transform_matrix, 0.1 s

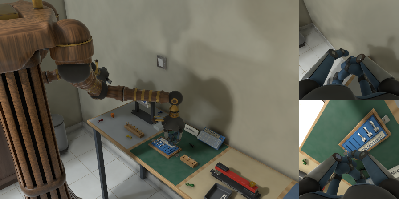R 577 -185 75, -8 -3 -100, 98 19 -8, 0, tips 0 19 149, 6 0 176, 0 -24 109, -6 0 175. L 520 607 175, 57 48 -67, 69 16 70, 0, tips 0 -20 147, 15 0 179, 0 24 108, -15 0 179. Base. Camera -164 -1242 1059, 43 76 -48, 86 -50 -2
right matrix: -0.195 0.978 -0.078 0.577 0.981 0.193 -0.033 -0.185 -0.017 -0.083 -0.996 0.075; gripper: 0.000; thumb: 0.000 0.019 0.149; index: 0.006 0.000 0.176; middle: 0.000 -0.024 0.109; ring: -0.006 0.000 0.175
left matrix: -0.446 0.690 0.571 0.520 0.864 0.165 0.476 0.607 0.234 0.705 -0.670 0.175; gripper: 0.000; thumb: 0.000 -0.020 0.147; index: 0.015 0.000 0.179; middle: 0.000 0.024 0.108; ring: -0.015 0.000 0.179
base: 0.000 0.000 0.000

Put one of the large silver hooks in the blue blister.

right matrix: -0.194 0.974 -0.116 0.576 0.981 0.193 -0.024 -0.182 -0.001 -0.118 -0.993 0.064; thumb: 0.000 0.027 0.140; index: 0.004 -0.001 0.174; middle: 0.000 -0.026 0.113; ring: -0.002 0.000 0.173
left matrix: -0.446 0.690 0.571 0.520 0.864 0.165 0.475 0.607 0.234 0.705 -0.670 0.175; gripper: 0.001; thumb: 0.000 -0.026 0.139; index: 0.014 0.000 0.179; middle: 0.000 0.025 0.112
